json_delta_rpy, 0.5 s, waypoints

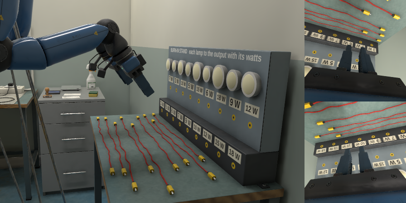R 432 -130 209, 58 -5 -81, 8 100 0, 21. L 432 129 209, 58 5 -81, -9 100 0, 21. Base. Camera 142 -979 361, 33 92 -20, 94 -33 3

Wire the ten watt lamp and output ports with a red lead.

{"right": {"position": {"x": -1.2, "y": 0.0, "z": 0.6}, "rotation": {"roll": 0.0, "pitch": -0.1, "yaw": 0.0}}, "left": {"position": {"x": -1.3, "y": 0.0, "z": 0.6}, "rotation": {"roll": 0.0, "pitch": -0.1, "yaw": 0.0}}, "base": {"forward": 24.7, "left": -5.3, "turn_left": -4.1}}
